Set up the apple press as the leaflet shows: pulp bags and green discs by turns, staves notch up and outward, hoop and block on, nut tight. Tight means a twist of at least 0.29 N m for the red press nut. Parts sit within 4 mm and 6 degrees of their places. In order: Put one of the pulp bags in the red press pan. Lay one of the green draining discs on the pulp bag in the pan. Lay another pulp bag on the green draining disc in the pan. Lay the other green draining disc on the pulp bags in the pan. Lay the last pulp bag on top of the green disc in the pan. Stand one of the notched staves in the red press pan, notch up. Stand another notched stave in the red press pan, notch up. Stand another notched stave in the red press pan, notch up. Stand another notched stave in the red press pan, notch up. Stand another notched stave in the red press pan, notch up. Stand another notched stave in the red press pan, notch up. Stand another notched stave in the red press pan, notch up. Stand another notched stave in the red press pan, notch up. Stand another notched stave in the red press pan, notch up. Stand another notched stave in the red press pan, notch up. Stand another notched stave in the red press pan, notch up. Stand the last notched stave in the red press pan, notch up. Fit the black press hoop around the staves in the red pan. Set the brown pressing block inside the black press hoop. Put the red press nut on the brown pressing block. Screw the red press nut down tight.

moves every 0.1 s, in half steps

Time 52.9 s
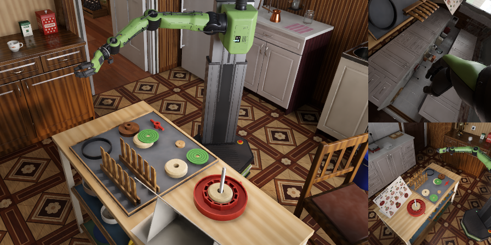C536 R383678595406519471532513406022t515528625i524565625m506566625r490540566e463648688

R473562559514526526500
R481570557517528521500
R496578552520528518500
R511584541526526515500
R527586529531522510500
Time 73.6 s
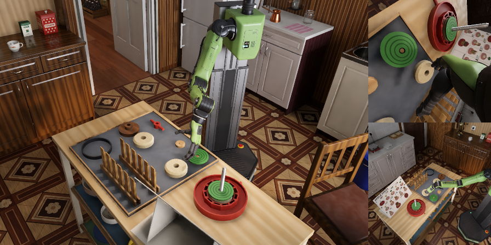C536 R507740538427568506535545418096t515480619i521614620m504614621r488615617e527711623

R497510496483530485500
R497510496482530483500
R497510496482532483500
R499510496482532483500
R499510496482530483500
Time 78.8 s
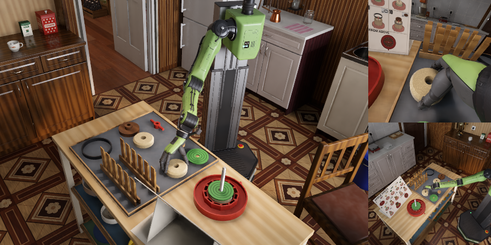C536 R502760524516592464412497452096t515492624i521606624m504606624r488603621e522713628

R500482500500502500500t501521504i500482505m500490502r500494500
R500464498498504500500t501519504m500489502
R502452500500506500500m500489501r500495500
R502454502500506500500t501524504i499485503m500493500
R502468502
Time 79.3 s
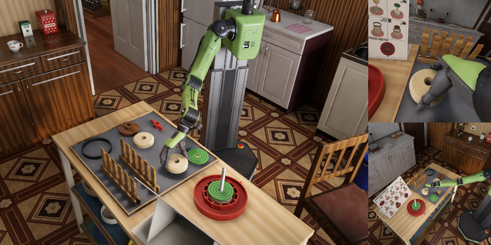C536 R502752524514592464410497456096t515489623i521603625m504603625r488599621e520712628

R500484500
hold
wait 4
R502496502
hold
hold
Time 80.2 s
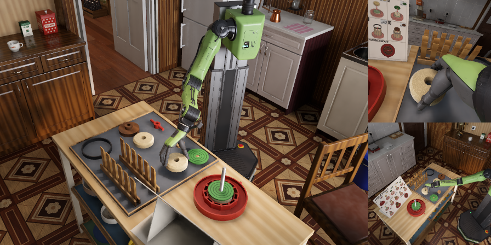C536 R502750524514592464410496456096t515490624i521604625m504604625r487599621e520711628

Rt500523504r500497501
hold
R502494498
R504474491
R509448484
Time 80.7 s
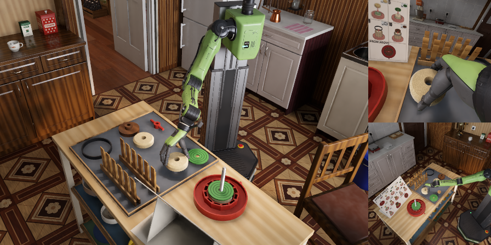C536 R503747523514592464410497456096t514490624i521604625m504604625r487599622e520711627

R512424477
R515408474500498502500
R516400476500496502500
R514398481
R511400485500498500500
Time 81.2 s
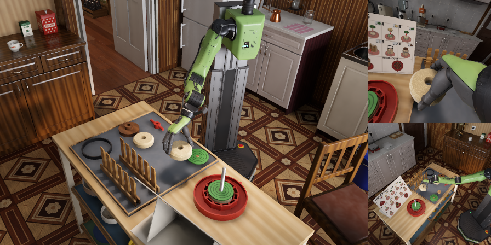C536 R506724517514592464411496454096t514490624i521604625m504604625r487599622e522702619

R512402487500498500500
R511418492500498500500
R507438496500498500500
R504466499
hold
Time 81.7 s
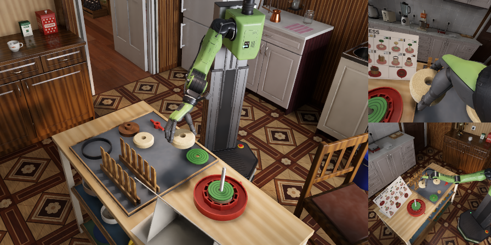C536 R508708516515592465412496453096t514490624i521604625m504604625r487599622e523695613

hold
hold
B504500505
B515500519
R505498497 B530501536
B541501543
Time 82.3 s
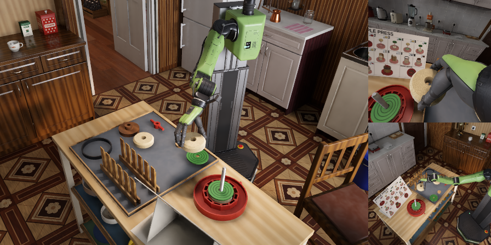C536 R518707509518592465415497448096t514490624i521604625m504604625r487599622e533695603

B542501542
R502500500500500500500 B534500534
B519500518
R491488514
hold
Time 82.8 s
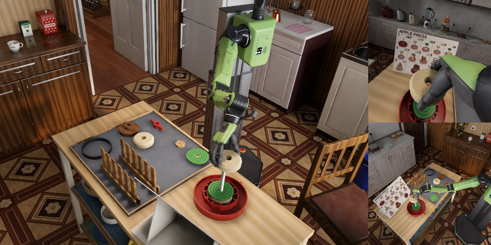C536 R551709485521592468421496438096t514490624i521604625m504604625r487599622e549695584

hold
R505498497500500500500
R507500496
hold
Rt501523504i500486504
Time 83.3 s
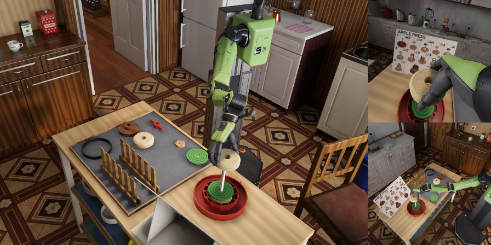C536 R550708485521592468421497438096t514490624i521604625m504604625r487599622e549695585

hold
hold
hold
hold
hold
